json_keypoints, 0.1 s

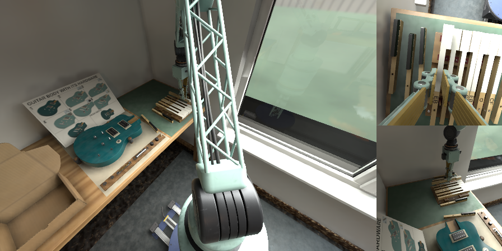R 617 -585 936, -1 1 -100, 0 100 1, 12. Base. Camera 28 145 1577, 42 -56 -72, -80 -60 0
{"arm": {"points": [619.0, -585.5, 1055.7, 617.3, -600.5, 935.6, 617.4, -569.0, 935.8]}, "base": [0.0, 0.0, 0.000]}

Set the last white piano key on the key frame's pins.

{"arm": {"points": [618.8, -585.4, 1052.7, 617.3, -594.8, 932.6, 617.4, -574.8, 932.7]}}
